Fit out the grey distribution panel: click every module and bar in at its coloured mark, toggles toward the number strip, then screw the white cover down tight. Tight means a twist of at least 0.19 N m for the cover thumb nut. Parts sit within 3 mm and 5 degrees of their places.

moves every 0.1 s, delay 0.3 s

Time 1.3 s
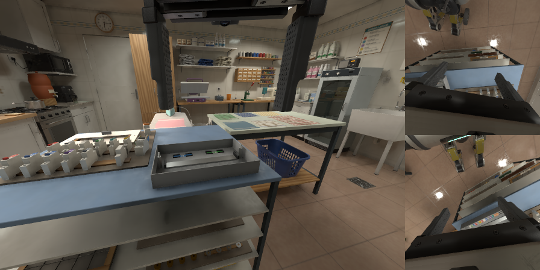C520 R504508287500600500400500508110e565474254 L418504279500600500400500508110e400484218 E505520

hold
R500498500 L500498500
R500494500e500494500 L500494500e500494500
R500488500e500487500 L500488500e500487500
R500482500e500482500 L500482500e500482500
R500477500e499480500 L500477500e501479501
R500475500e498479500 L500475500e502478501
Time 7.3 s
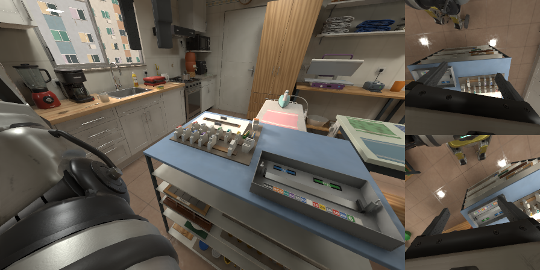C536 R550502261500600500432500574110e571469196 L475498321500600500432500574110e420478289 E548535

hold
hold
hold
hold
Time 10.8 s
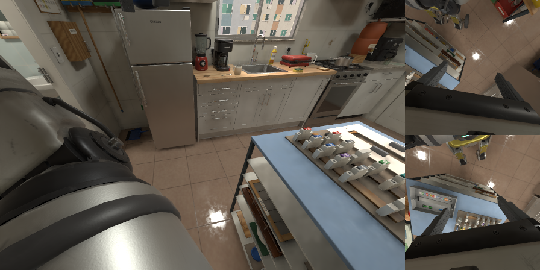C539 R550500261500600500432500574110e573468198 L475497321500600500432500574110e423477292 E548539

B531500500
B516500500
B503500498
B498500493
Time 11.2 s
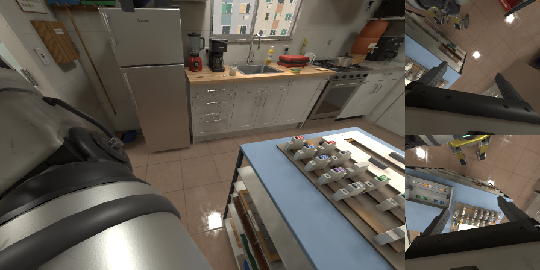C540 R550500262500600500432500574110e572468197 L475497321500600500432500574110e421477290 E548539

B499500486
B500500478
Re497498498 B500500471
R500500499 L501500500 B501500464
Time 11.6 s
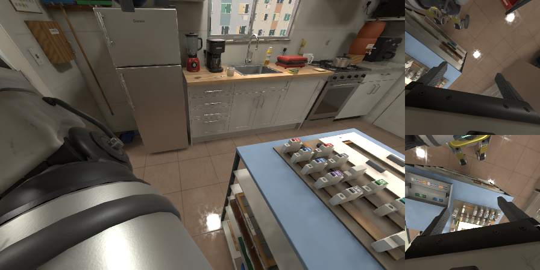C539 R550500261500600500432500574110e571468196 L475497321500600500432500574110e421477290 E548539

B501500458
B500500452
B500500446
B500500440
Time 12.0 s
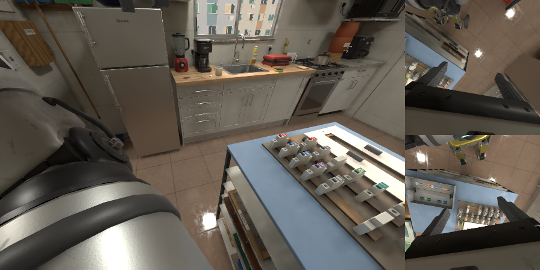C539 R550500261500600500432500574110e570467194 L475497321500600500432500574110e422477291 E548539

B500500435
B500500431
B500500428
B500500425
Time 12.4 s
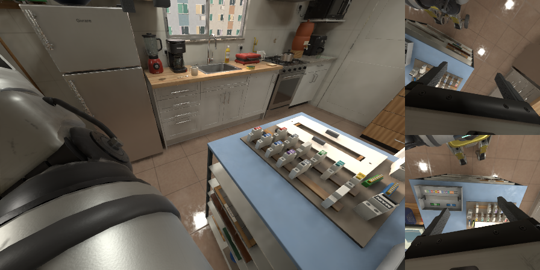C539 R550500261500600500432500574110e570467195 L475497321500600500432500574110e420477290 E548539

R500500499 B500500422
L501500500 B500500420
B500500419
B500500418
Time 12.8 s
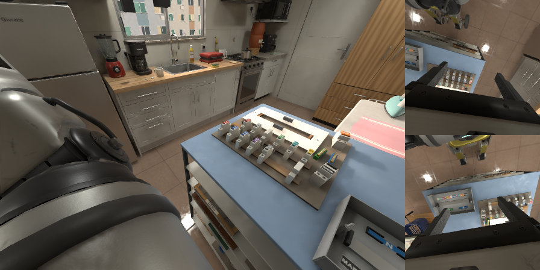C539 R550500261500600500432500574110e570467193 L475497321500600500432500574110e423477292 E548539

B500500419
B500500420
B500500421
B500500423
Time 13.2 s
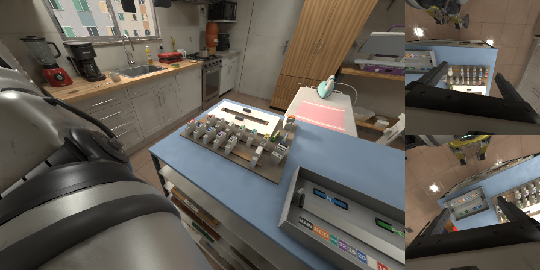C539 R550500261500600500432500574110e570467193 L475497321500600500432500574110e423476292 E548539

B500500427
B500500430
L499500500 B500500434
B500500439
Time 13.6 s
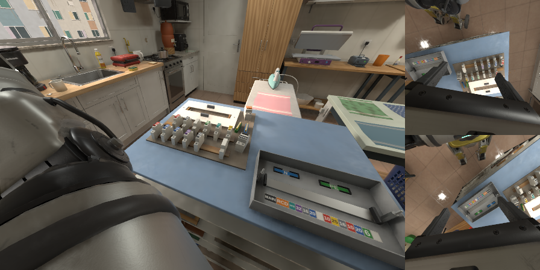C539 R550500261500600500432500574110e570467195 L475497321500600500432500574110e420476290 E548539

B500500444
B500500449
B500500456
B500500462
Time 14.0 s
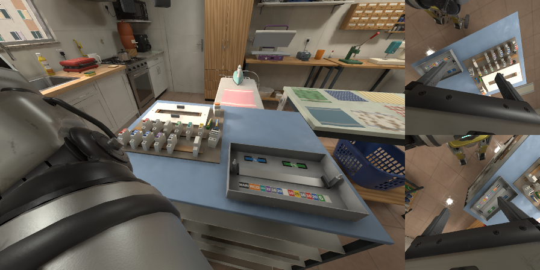C539 R550500261500600500432500574110e570467194 L475497321500600500432500574110e422477291 E548539

R500500501 L499500500 B500500469
B500500476
B500500483
L499500500 B500500491
